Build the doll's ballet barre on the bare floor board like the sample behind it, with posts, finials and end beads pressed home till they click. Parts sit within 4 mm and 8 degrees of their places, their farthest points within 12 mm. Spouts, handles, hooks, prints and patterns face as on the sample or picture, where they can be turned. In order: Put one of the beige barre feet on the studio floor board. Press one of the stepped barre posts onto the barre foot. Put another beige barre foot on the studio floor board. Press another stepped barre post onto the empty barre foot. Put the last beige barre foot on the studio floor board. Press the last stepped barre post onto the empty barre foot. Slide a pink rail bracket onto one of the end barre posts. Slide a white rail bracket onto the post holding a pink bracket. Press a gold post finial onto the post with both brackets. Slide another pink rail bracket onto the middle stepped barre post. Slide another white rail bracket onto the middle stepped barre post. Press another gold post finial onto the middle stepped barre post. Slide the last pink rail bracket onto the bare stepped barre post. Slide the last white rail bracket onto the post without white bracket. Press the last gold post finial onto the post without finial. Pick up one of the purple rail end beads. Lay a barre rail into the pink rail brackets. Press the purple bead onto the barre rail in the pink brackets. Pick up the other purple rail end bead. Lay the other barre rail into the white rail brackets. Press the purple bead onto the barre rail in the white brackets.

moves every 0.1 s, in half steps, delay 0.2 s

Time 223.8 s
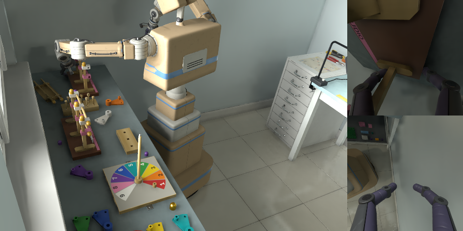C536 R475716768475593527471466589035t500473646i500525646e535627772 L363752703505582557414532461075t500546646i500454646e400675626

L515496507500514500500t500497500i500506500
L522496510501518498500t500495501
L527496514501522498500
L530496514500526500500t500492501
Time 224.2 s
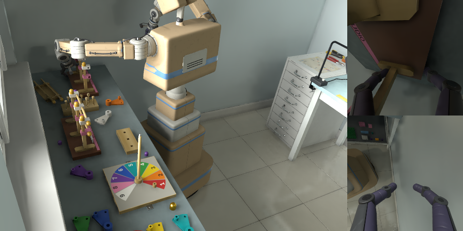C536 R475716768475593527471466589035t500473646i500525646e535627772 L365752704509582557411532467074t500548646i500458647e399675629

L533496517500528500500t500491500
L533498514500528500500t500491500
L533496514501528498500t500490499
L534496512501526498500t500490499
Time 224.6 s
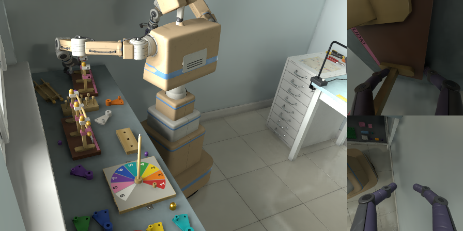C536 R475716768475593527471466589035t500473646i500525646e535627772 L370752706517582554407532481074t500548646i500457647e399674633

L535496511500528500500t500490499
L534496509500528500500
L532496508500526500500t500492500i500503500
L532496508500526500500i500499500
